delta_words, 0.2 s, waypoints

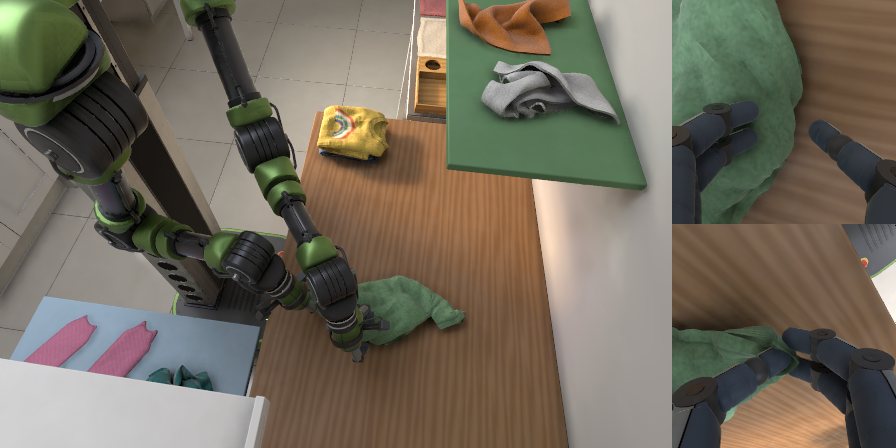R -76 872 329, 15 95 26, -71 -8 70, 0, tips 0 -4 140, 12 7 145, -12 7 144. L 66 895 248, 36 92 15, -7 19 -98, 37, tips 0 27 145, 12 -26 146, -12 -27 146. Base. Camera 1766, 0 86 51, 100 0 0

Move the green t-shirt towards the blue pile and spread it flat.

R right 0t500512493i500487494m500487494 L left 1 down 17 away 1 tipaway 0 open 1t500501501i500500500m500501500 B500500500
